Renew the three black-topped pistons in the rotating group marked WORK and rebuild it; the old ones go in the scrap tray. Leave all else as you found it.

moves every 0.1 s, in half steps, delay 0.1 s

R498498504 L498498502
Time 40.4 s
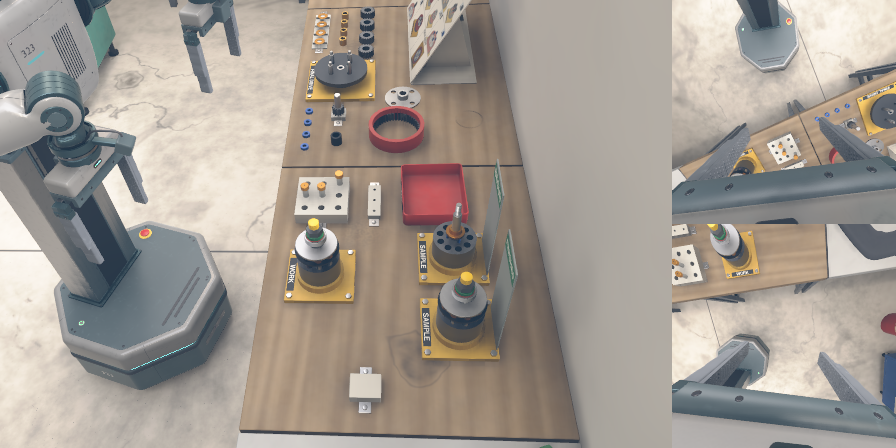C549 R395691416500600500466500406128e314637394 L426691527500600500534500594128e438642609

B501497501
B504491504
B508481509
R500500496 B512472513
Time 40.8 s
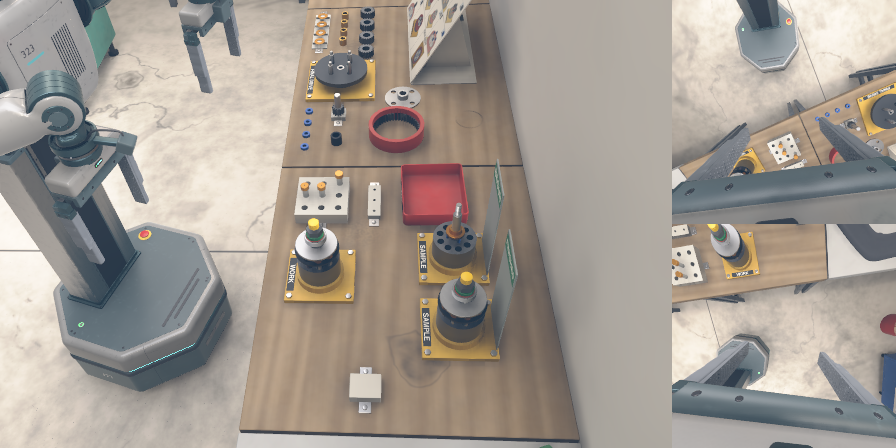C549 R396690415500600500466500406128e315637393 L426691526500600500533500594128e437642608

B515463517
B519455520
B522448524
B524443526
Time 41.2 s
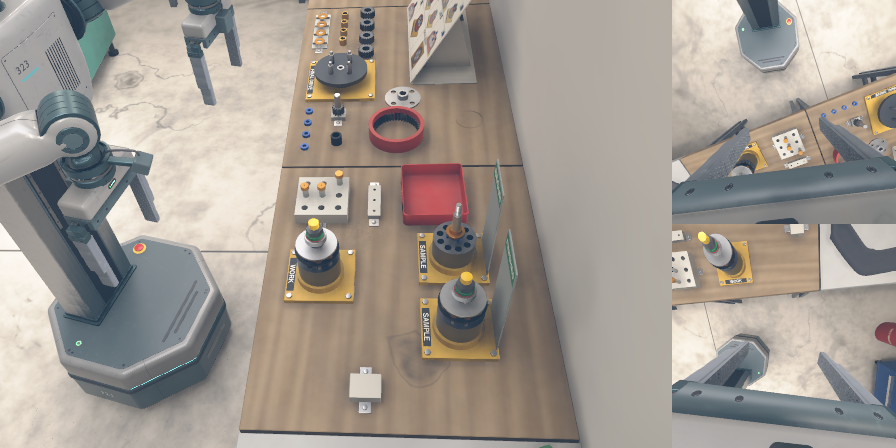C549 R405691402500600500471500404128e323637378 L428691515500600500528500596128e436643599

B526439528
B527437530
B528436531
B528435530
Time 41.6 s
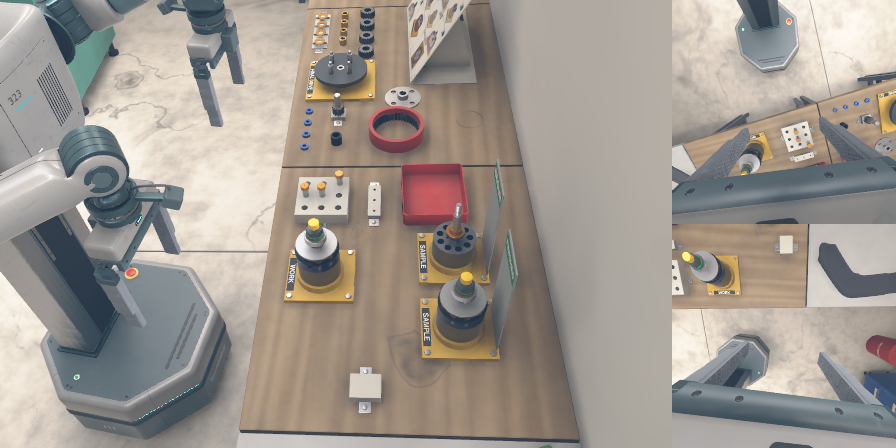C549 R419691383500600500480500402128e340637353 L433691497500600500520500598128e433642582

B527436529
B525440528
L496498504 B524445526
B521450523
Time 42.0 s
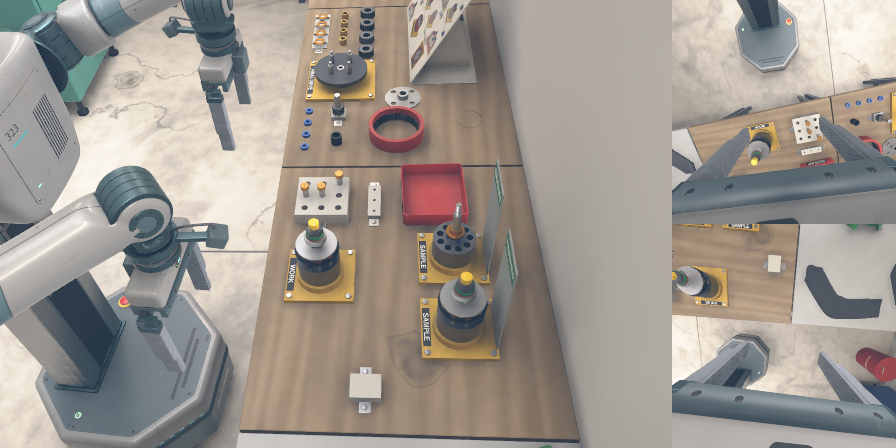C549 R435691365500600500488500401128e359637328 L440691480500600500512500599128e433642565

B518456520
B515464517
B512473513
B507482508
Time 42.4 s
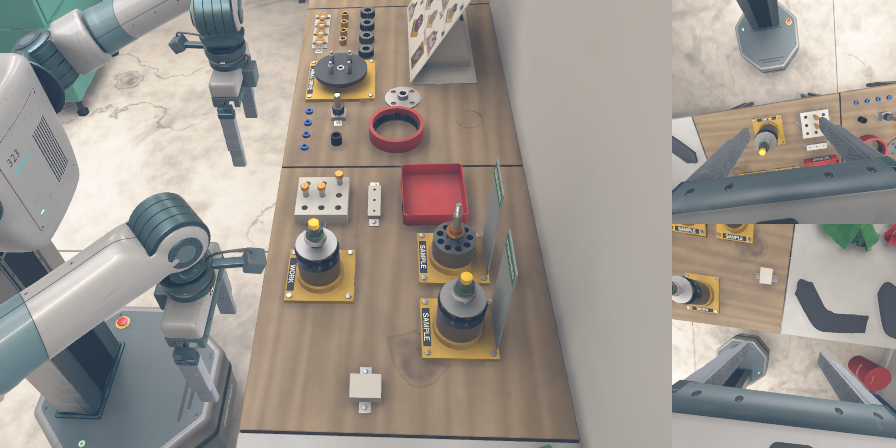C549 R447691355500600500494500400128e374637312 L445691470500600500506500600128e433642553

hold
hold
hold
hold
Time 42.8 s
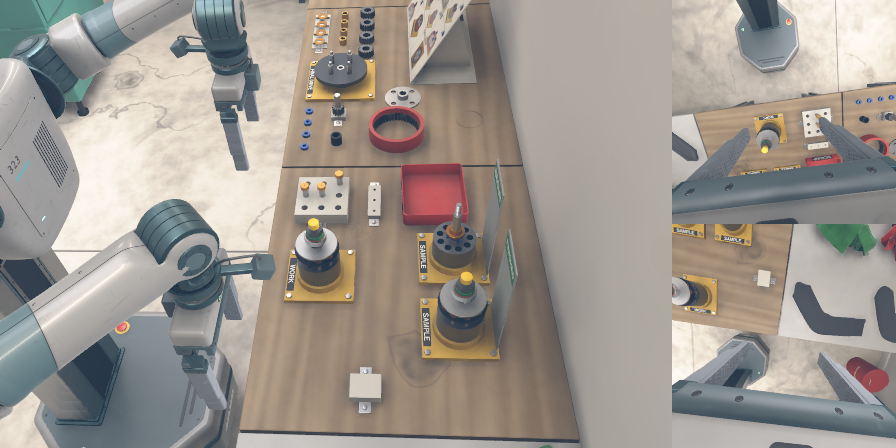C549 R448691353500600500494500400128e377637308 L445691468500600500505500600128e433642550

hold
hold
hold
hold
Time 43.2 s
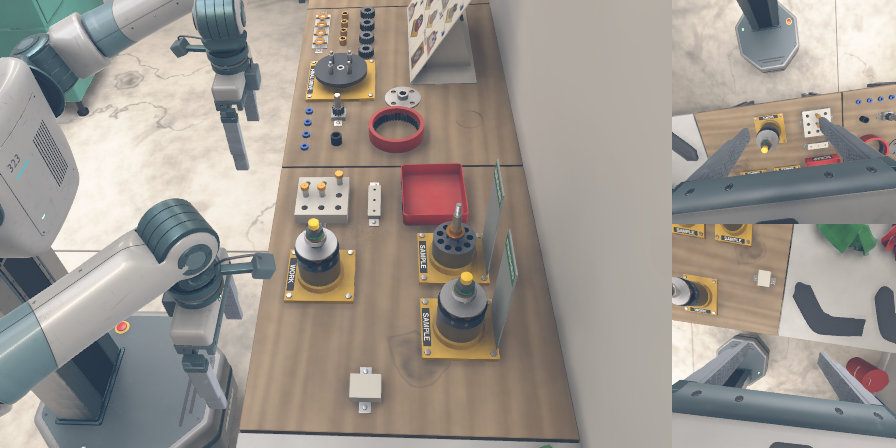C549 R449691353500600500495500400128e377637308 L446691468500600500505500600128e433642550

hold
hold
hold
hold
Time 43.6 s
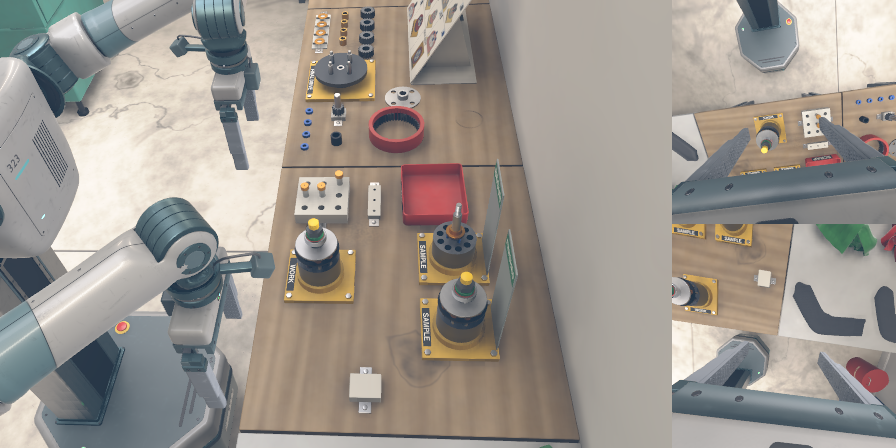C549 R448691353500600500495500400128e377637308 L445691468500600500505500600128e433642550

R505502530500500500460 L493498533e483484530
R513506561500500500460 L487498566e467478564
R521510600500500500460 L481498605
R527512622500500500460 L475498627
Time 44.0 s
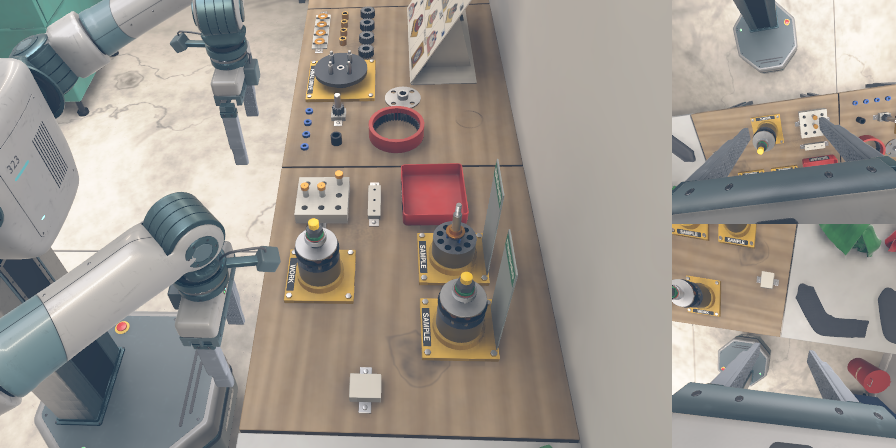C549 R450692358500600500494500400088e380636310 L445691473500600500505500600128e431640554

R530514634500500500460e580476570 L474500636
R532514633500500500488e581474578 L474500636
R532512633e580474586 L474500634
R532512633e580480590 L474498632
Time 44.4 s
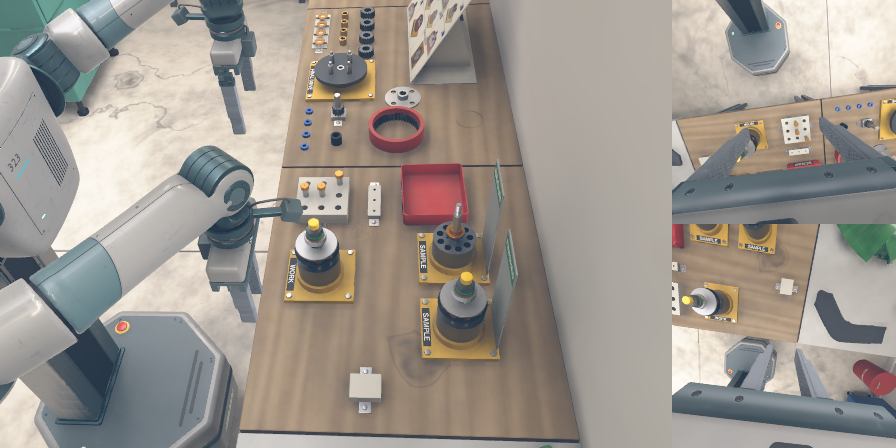C549 R456694380499600500494500400040e392632320 L441691496500600500505500600128e422642574

R532510633e578484594 L476496617
R533510635e577488600 L480496599
R532512633e573492603 L487498562
R532514631e568496607
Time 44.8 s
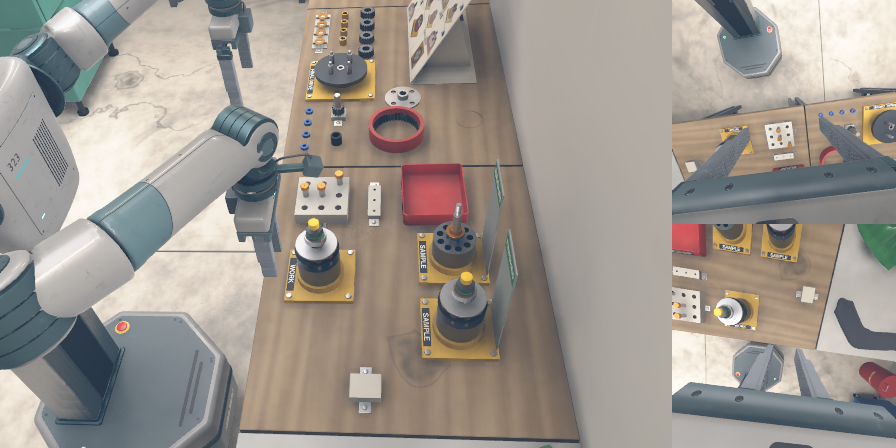C549 R462696402499600500494500400040e405629336 L438691515500600499505501600128e410647590

R532516631e564500610
R532518629502500498500
R532520629
R530528628
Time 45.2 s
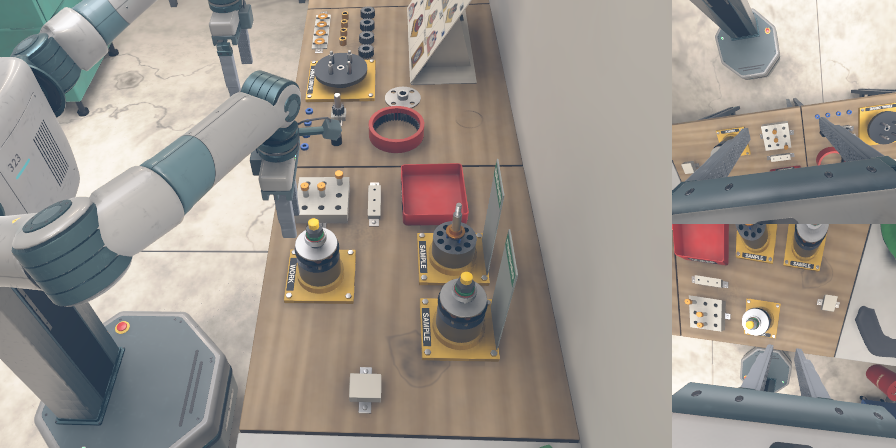C549 R468699424499600500494500400040e416628354 L438691517500600500505500600128e407648593

R529544618
R523558598e542532594
R515556563
R505546530
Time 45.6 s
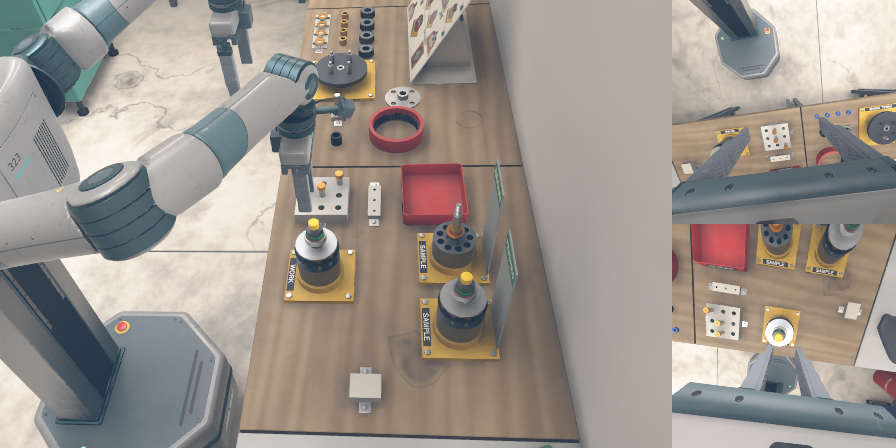C549 R473707444499600500494500400040e425632372 L438691518500600500505500600128e407648593

R501526506
hold
hold
hold
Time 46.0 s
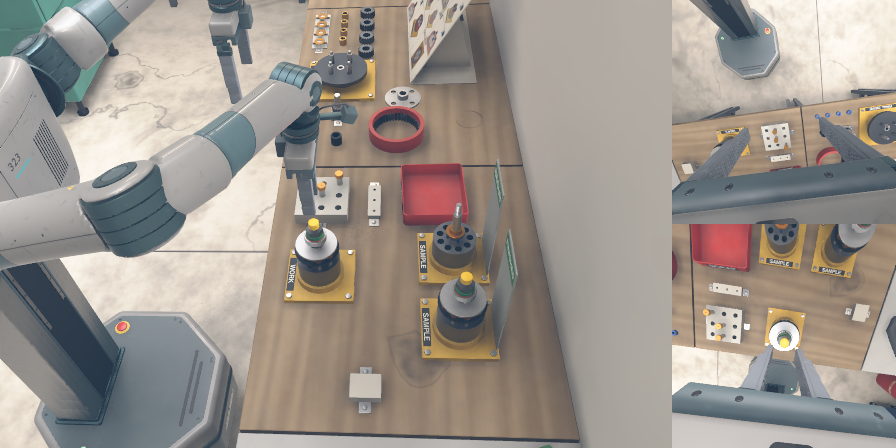C549 R474712446500600500494500400040e427634375 L438691517500600500505500600128e407647592

hold
hold
hold
R495496494 L496496496
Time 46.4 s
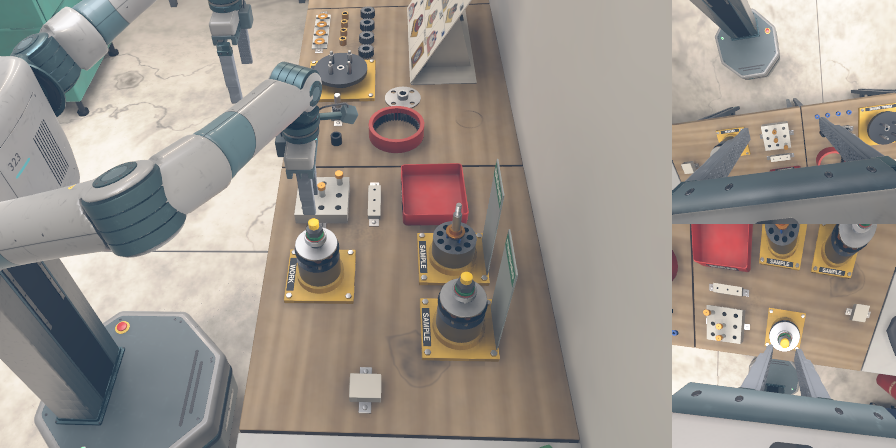C549 R474712446500600500494500400040e427634375 L438691517500600500505500600128e407648593

hold
R496496496 L496496496
hold
hold
R498520498
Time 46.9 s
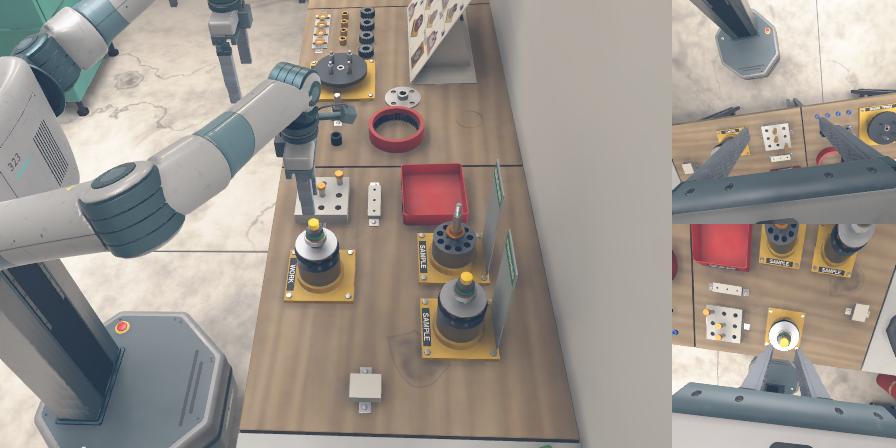C549 R474712446500600500494500400040e427634375 L438691517500600500505500600128e407647592

R498542496
R498564496
R498568496
R498566496
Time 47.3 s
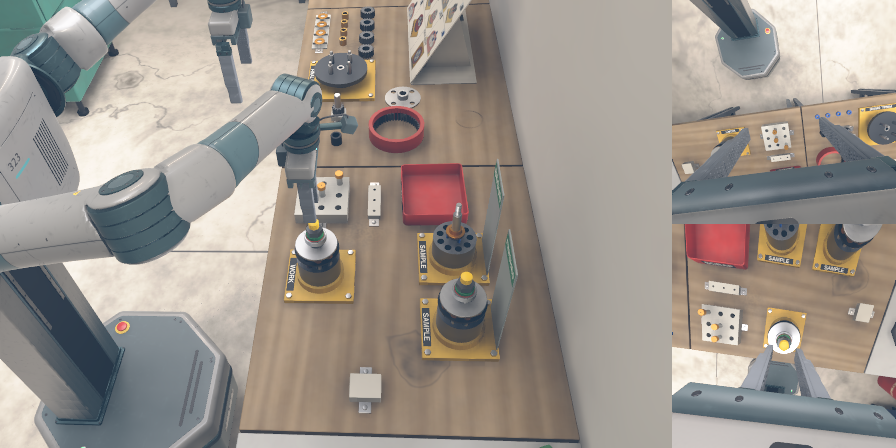C549 R474719446500600500494500400040e428637375 L438691517500600500505500600128e407647592

R498554498
R498534498
hold
hold
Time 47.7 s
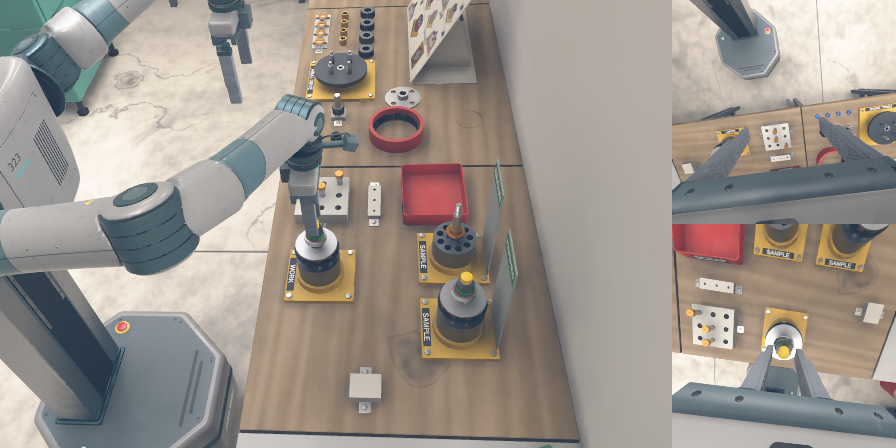C549 R474727446500600500494500400040e430643374 L438691517500600500505500600128e407647592

hold
R498498498500500500460
hold
hold
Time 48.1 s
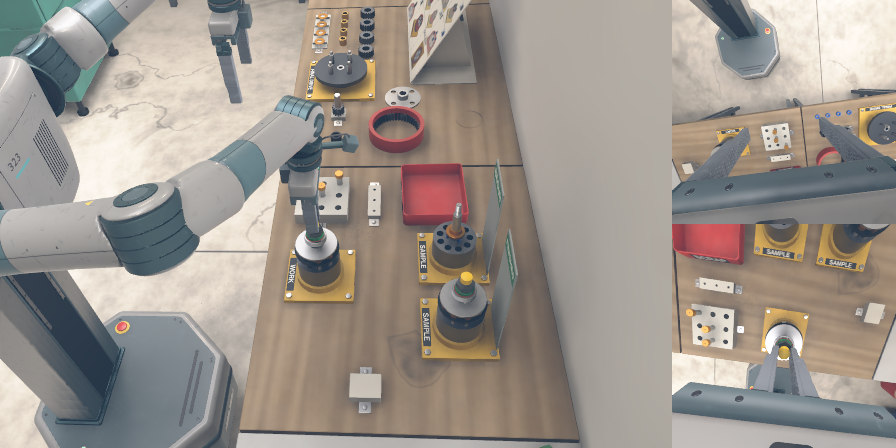C549 R474728446500600500494500400020e430643374 L438691517500600500505500600128e407647592

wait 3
R498488496
R498478496
R498466496e494482505
R498456496
R496460498
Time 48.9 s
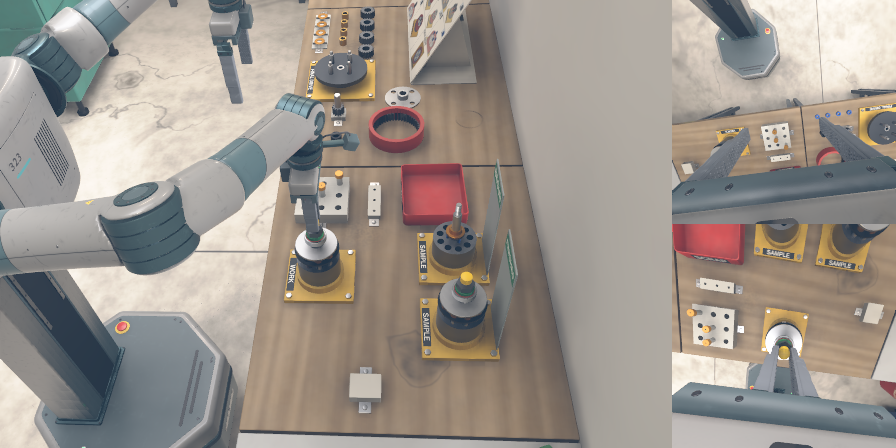C549 R474726446500600500494500400020e429642374 L438691517500600500505500600128e407647592

R499466494
R506480465
R515500430
R518530404
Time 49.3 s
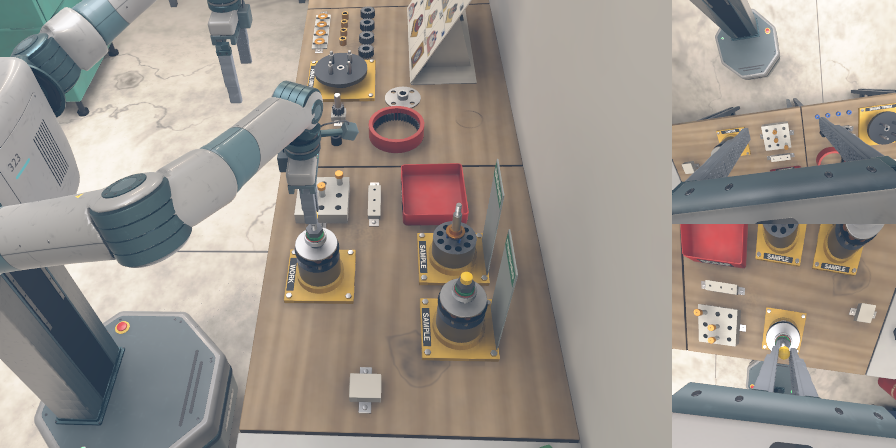C549 R474720444500600500494500400020e428638374 L438691517500600500505500600128e407648592

R519556395
R519576399e495546438
R518590408e496550446
R517598418
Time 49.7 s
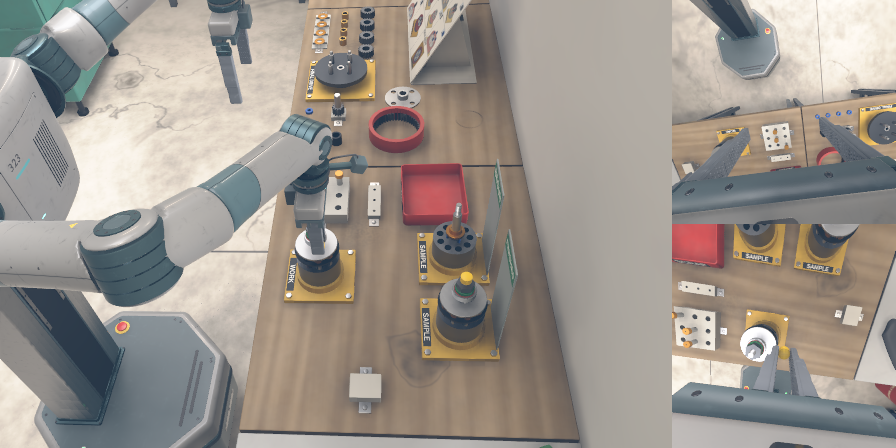C549 R478727428500600501494501400020e426644362 L438691517500600500505500600128e407647592

R514606426
R511612436
R508618447
R506620461
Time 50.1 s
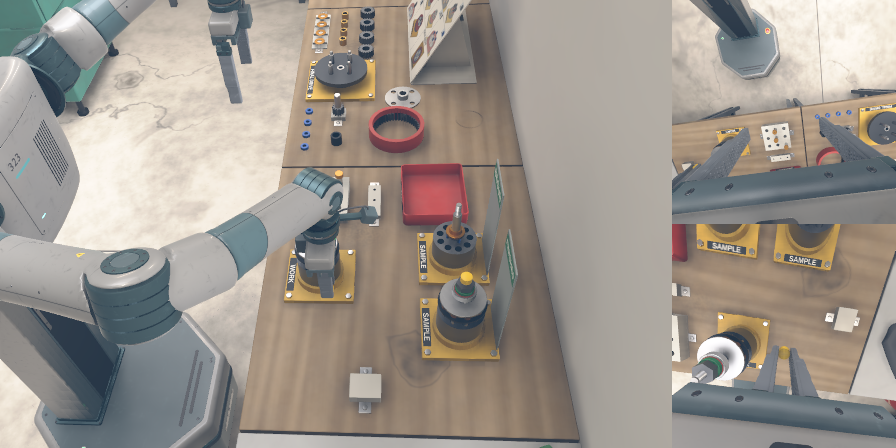C549 R481745416499600500495500400020e426653354 L438691517500600500505500600128e407647593

R503616475e510570503
R501596488e509552509
R497572494500500498500e509544511
R498546498e507528511
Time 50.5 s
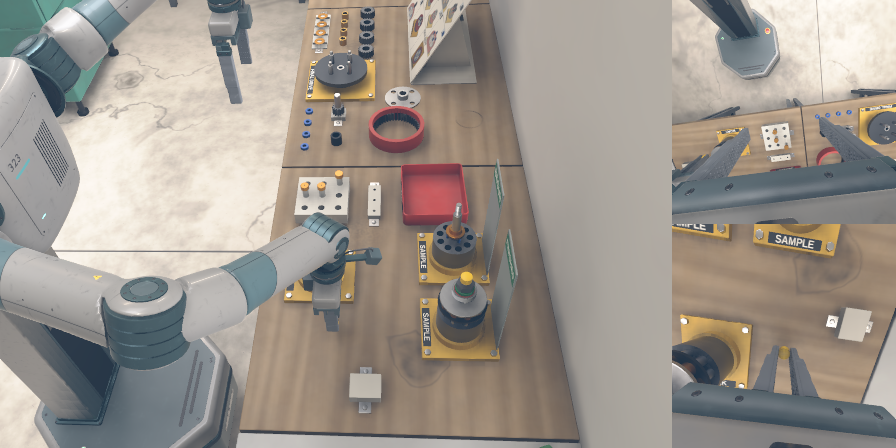C549 R482765410499600500494500400020e427665353 L438691517500600500505500600128e407648592

R498532498e505526508
hold
hold
R498504498
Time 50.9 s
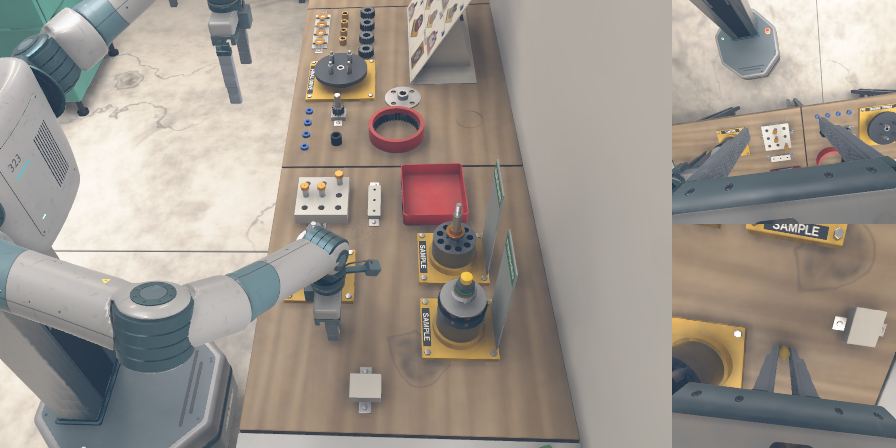C549 R482771410500600500494500400020e428668354 L437691517500600500505500600128e407648592

hold
hold
R498504498500500500520
hold
hold
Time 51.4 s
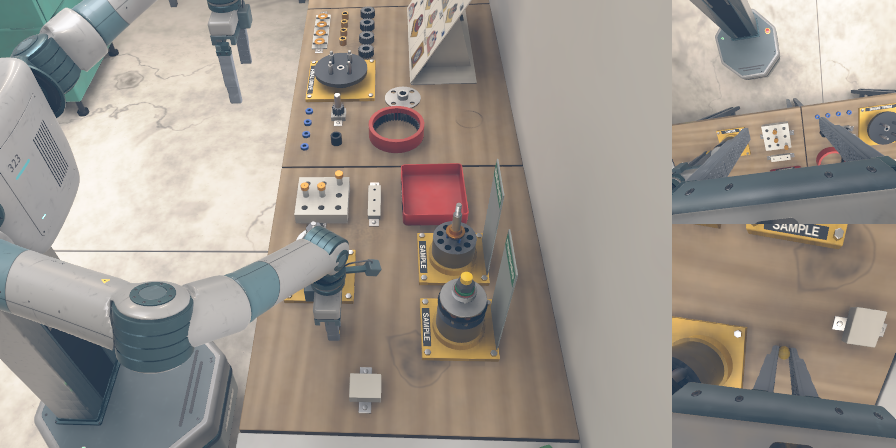C549 R482771410500600500494500400034e428669354 L437691517500600500505500600128e407648592

hold
R498480500
R498454500
R498428500500520500506
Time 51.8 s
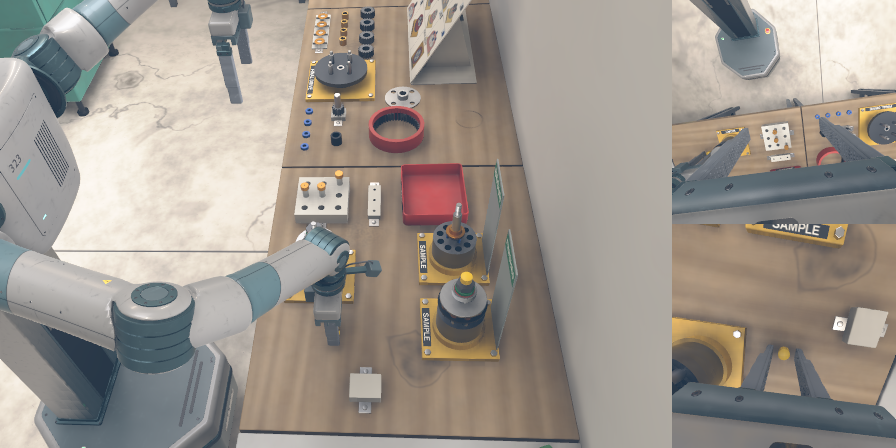C549 R482771410500600500494500400040e428669354 L438691517500600500505500600128e407648592

R496414500500558500500
R496412502500592500500e494442503
R495418507500612500500e495438509
R495424511500618500500
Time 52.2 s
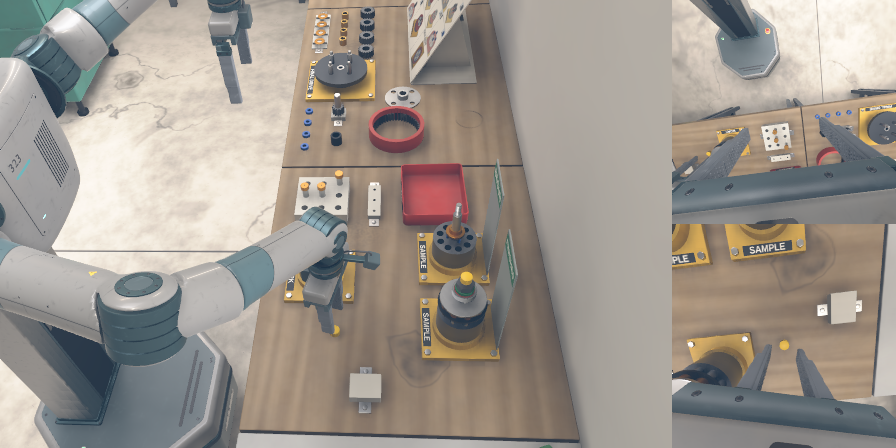C549 R482757410500600500461500408046e426661352 L438691517500600500505500600128e407648592

R493430513500620500500
R494434515500620500500
R494438517500622500500
R494442519502622500500e496452523
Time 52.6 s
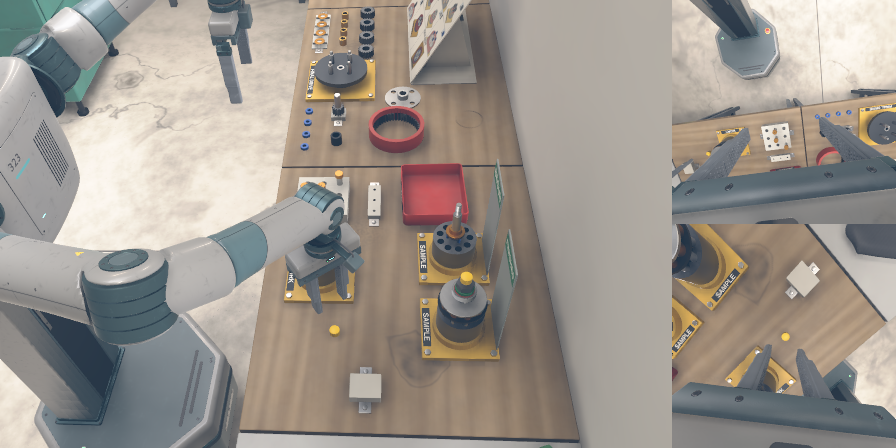C549 R481746413500600500411500454046e425651354 L438691517500600500505500600128e407647592

R492446521502620500500e497450526
R492448523502620500500e497450530
R491450525500620500500e498452534
R491452527500620500500e496452537
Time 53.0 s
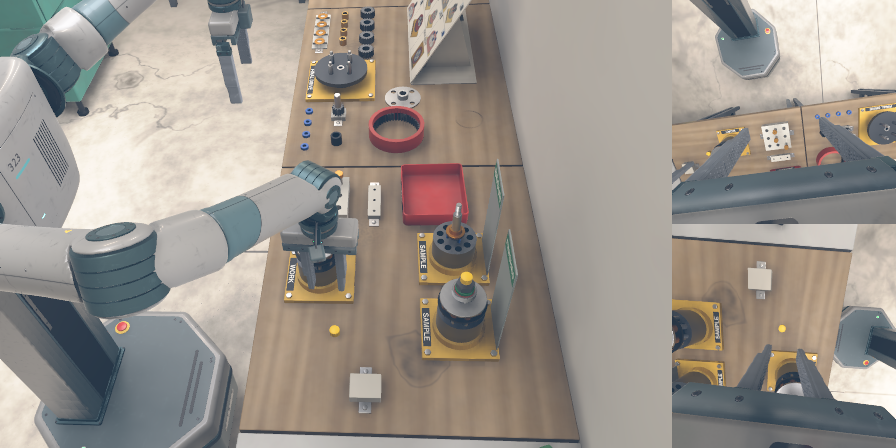C549 R480737417500600500402500522046e424642358 L438691517500600500505500600128e407647592

R491452531500620500500
R491454533500620500500
R490456535500620500500
R488460539500620500500e500474536
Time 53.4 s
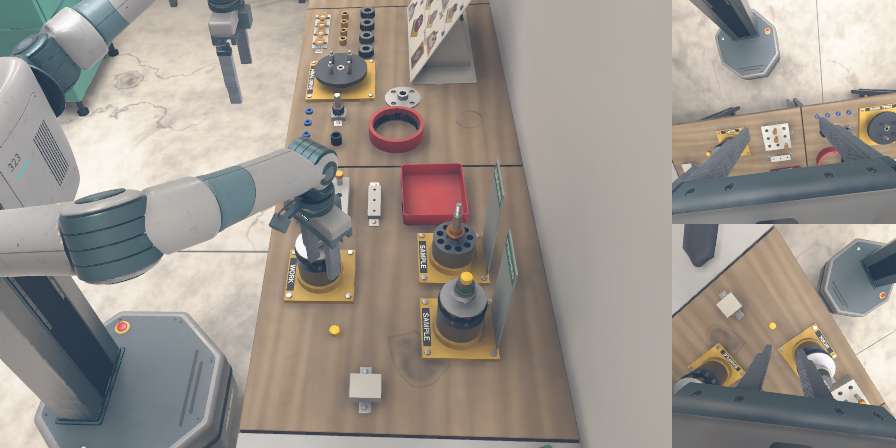C549 R479729422500600500440500580046e423633364 L438691517500600500505500600128e407647592

R487462544500620500500
R487466546502620500500
R487468550502620500500e502480542
R486474556500622500500e501480548
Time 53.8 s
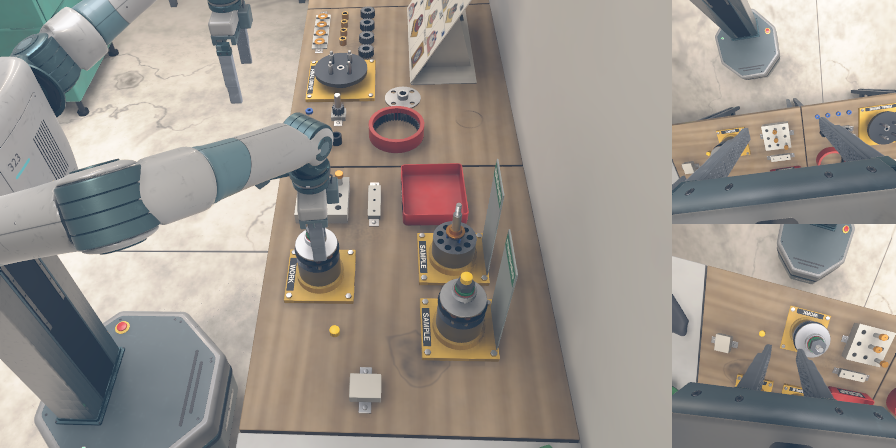C549 R478723430500600500505500600046e422627370 L438691517500600500505500600128e407647592

R483478562500622500500
R483492564500620500500
R483512564500618500500e507494566
R485534552500598500500e517520548
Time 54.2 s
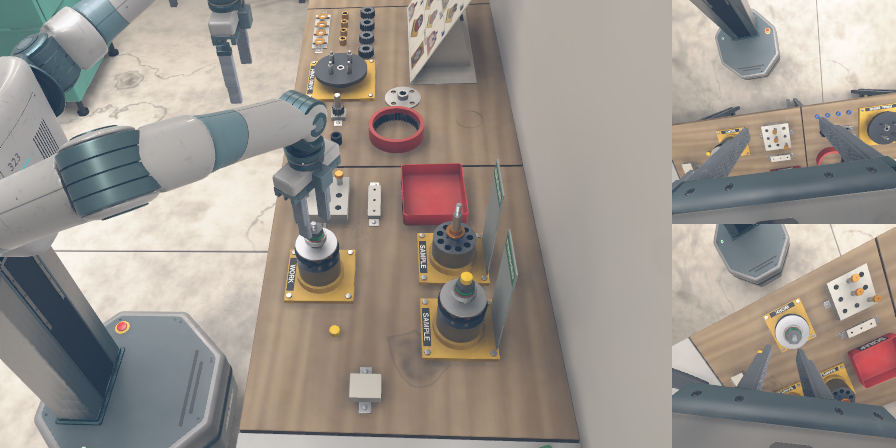C549 R475721440500600500568500573046e422622379 L438691517500600500505500600128e407647592

R489552531500562500500e526546519
R495556511e526552501
R496552500
R498534498
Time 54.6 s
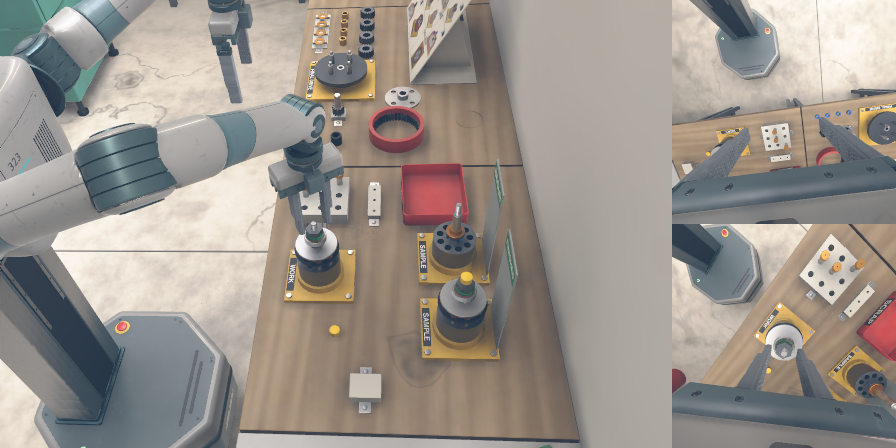C549 R474729446500600500589500545046e425626384 L438691517500600500505500600128e408647592

R496518500
hold
hold
hold
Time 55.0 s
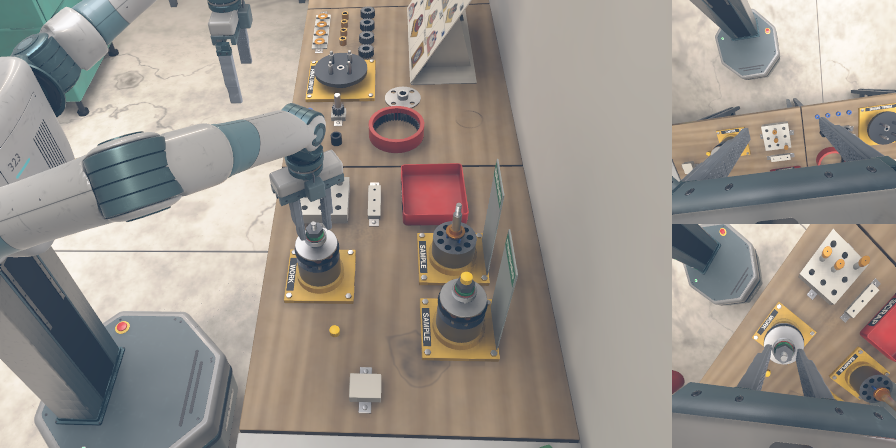C549 R474732446500600500589500545046e426629384 L437691517500600500505500600128e407647592

hold
R498498496500500500460
R498498498500500500460
R498498498500500500460
R498498498500500500490
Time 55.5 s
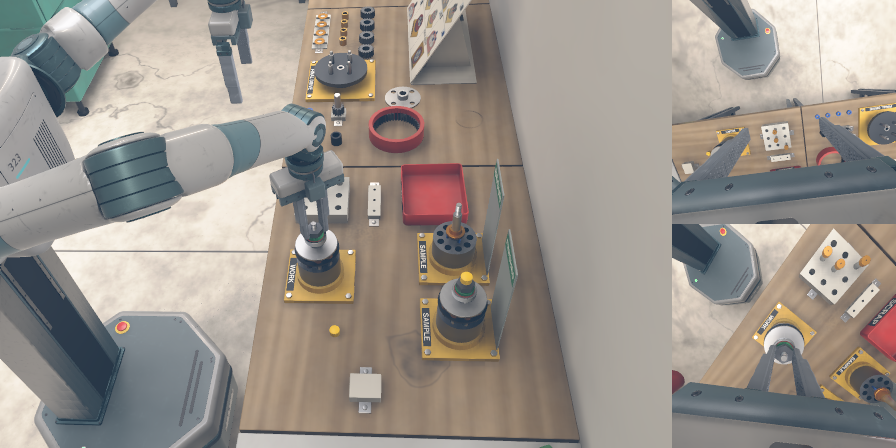C549 R474733446500600500589500545029e426629384 L438691517500600500505500600128e407647592

R498498498500492500490
R498498498500456500490
R498496498502414500500
R498496498502382500500
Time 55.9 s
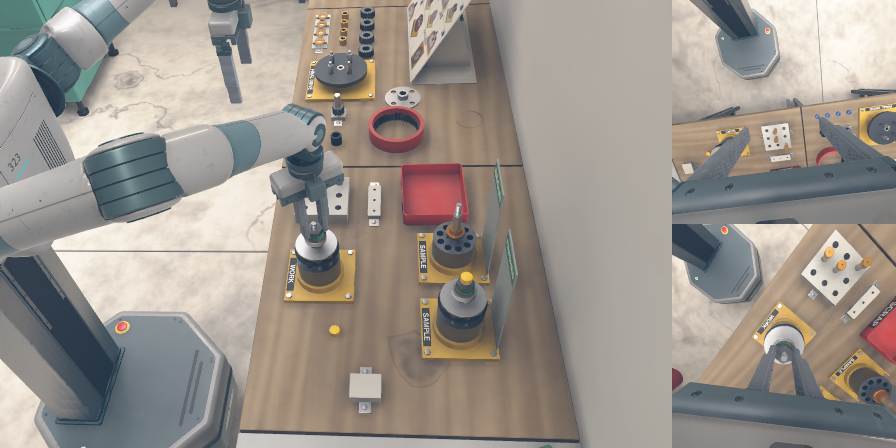C549 R474733446500600500587500550029e427630384 L438691517500600500505500600128e407647592

R498496498500368500500
R498496498500366500500
R498496498502366500500
R498496498500366500500e510536485
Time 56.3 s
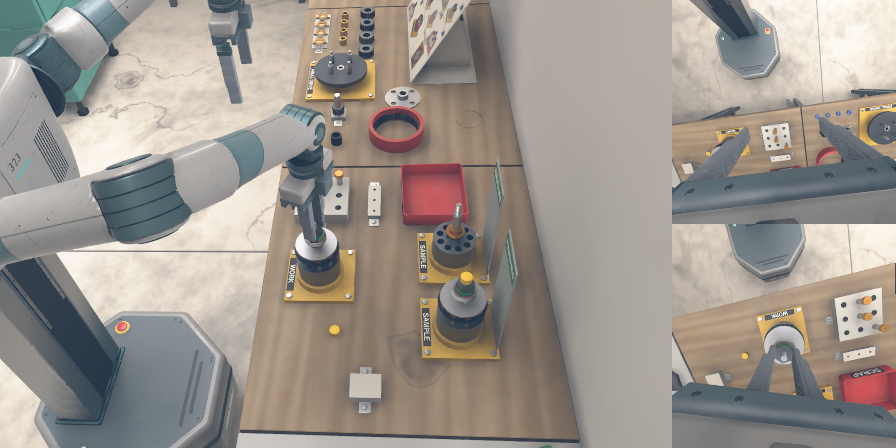C549 R474733446500600500533500594029e428636380 L438691517500600500505500600128e407647592

R498496498500366500500
R498496498500364500500
R498496498500364500500
R498496498500366500500e507530491
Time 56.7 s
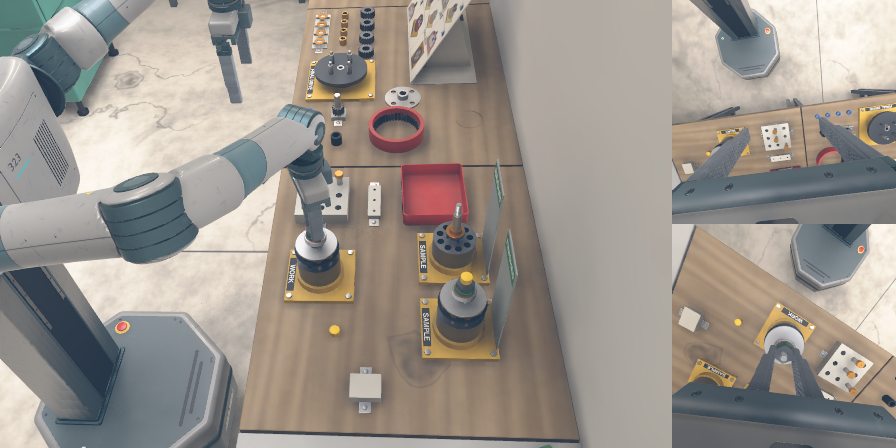C549 R474733446500600500457500590029e430641376 L438691517500600500505500600128e407647592

R498496498500366500500
R498496498500366500500
R498496498500366500500
R498496498500366500500e506524497
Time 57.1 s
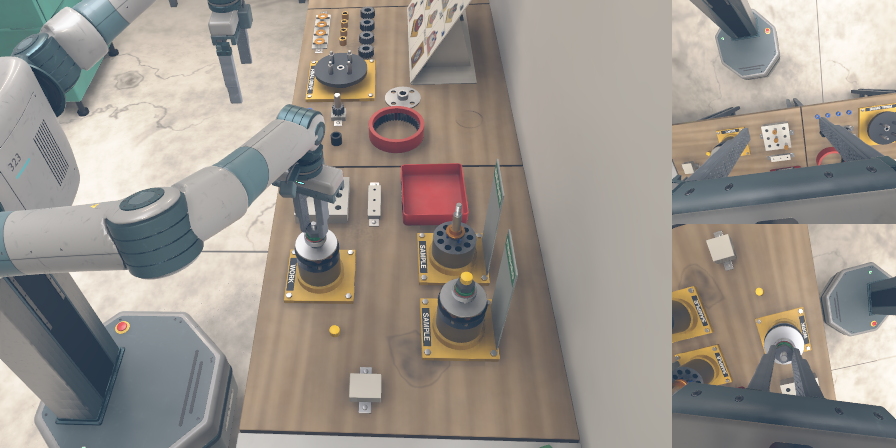C549 R474732446500600500406500534029e431646374 L438691517500600500505500600128e407647592

R498496498500366500500
R498496498500364500500
R498496498500364500500
R498496498500364500500
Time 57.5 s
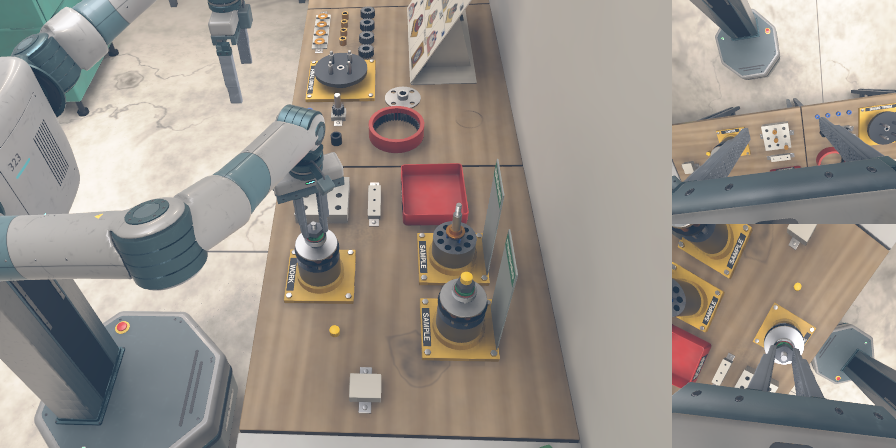C549 R474732446500600500409500458029e431650373 L438691517500600500505500600128e407647592

R498496498500366500500e504520500
R498498498500366500500
R498498498500366500500
R498498498500366498500
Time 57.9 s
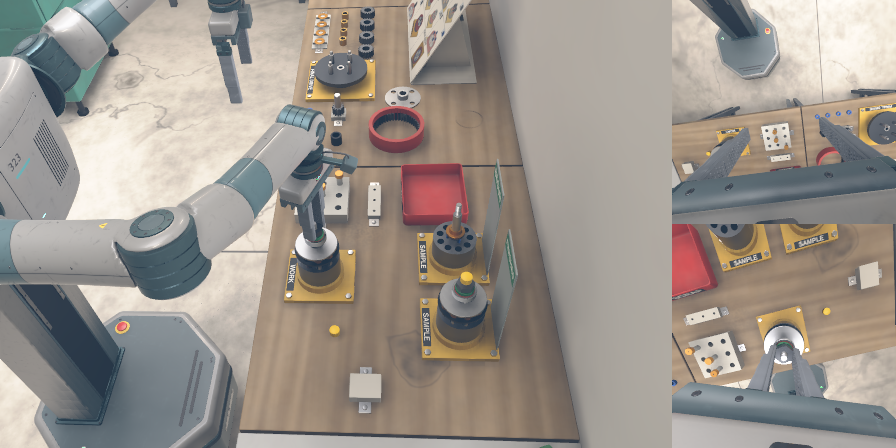C549 R474732446500600500465500406029e432653372 L438691517500600500505500600128e407647592

R498498498500366498500
R498498498500364500500e502516500
R498498498500372500500
R498498498500408498500
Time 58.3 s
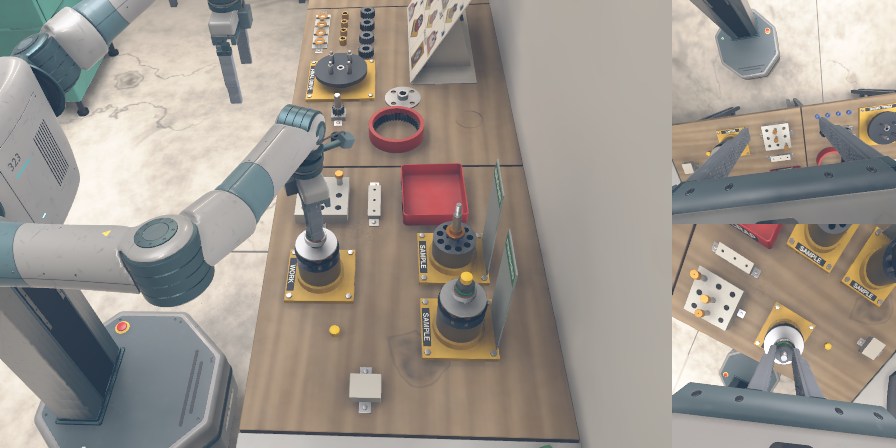C549 R474732446500600500541500409029e432657372 L438691517500600500505500600128e407647592

R498498498500450498500
hold
hold
hold
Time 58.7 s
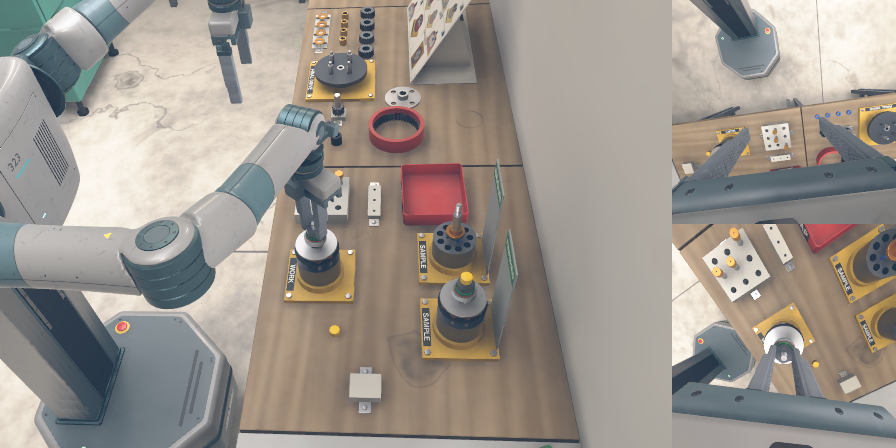C549 R474732446500600500574500433029e432657372 L438691517500600500505500600128e407647592

hold
R498498498500500500513
hold
hold
hold
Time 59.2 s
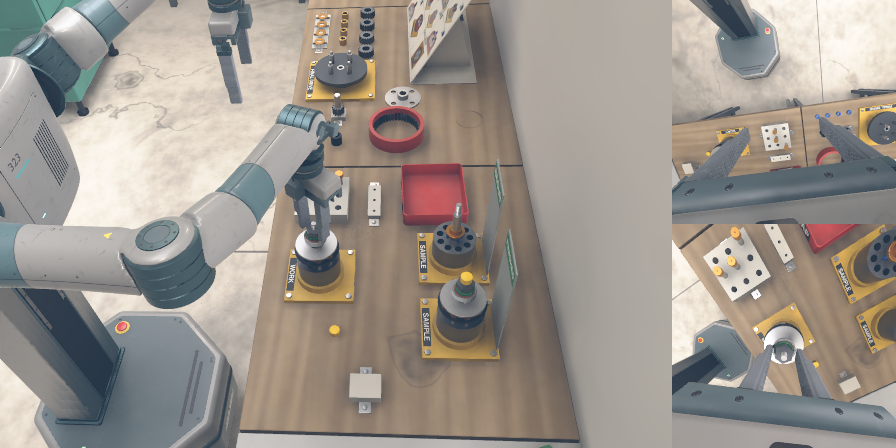C549 R474732446500600500574500433042e433657372 L438691517500600500505500600128e407647592

R498498498500524498500
R498498498500568498500
R498498498500608500500
R498498498500630500500e499486506
